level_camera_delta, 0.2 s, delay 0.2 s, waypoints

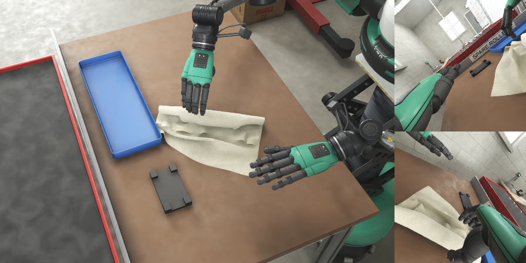R 17 864 774, -2 99 -11, -20 -11 -97, 68, tips 15 5 124, 21 88 125, 4 89 125, -12 89 122, -27 89 109. L 200 876 541, -45 88 -14, 84 47 26, 29, tips 56 -104 74, 27 -143 97, 4 -154 102, -18 -145 97, -40 -123 85. Base. Camera 948, 0 79 61, 100 0 0

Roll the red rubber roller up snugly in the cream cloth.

R501501493499496500499t500500500i500500500m500500500r500500500l500503499 L501499495500500500501t499500500i500500500r500501501l500501501 B500500500
